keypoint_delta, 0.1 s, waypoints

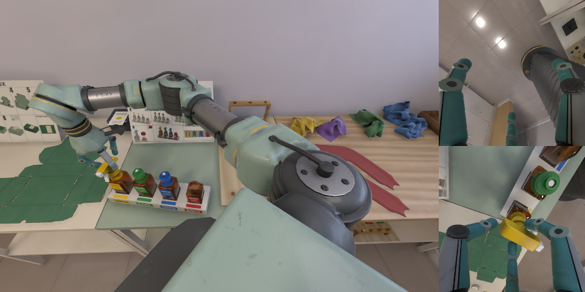R -371 464 356, 1 100 6, -15 6 -99, 51, tips 0 -37 146, 28 17 146, -26 16 147. L -483 310 -246, 0 100 0, 14 0 99, 142, tips 0 82 147, 71 -41 147, -71 -41 147. Base. Head -52 47. Camera 659, 0 74 68, 100 0 0

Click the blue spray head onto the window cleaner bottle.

R501499500501499510496500489t500497501i506503500m493504500 L500500500 B500500500 E501500
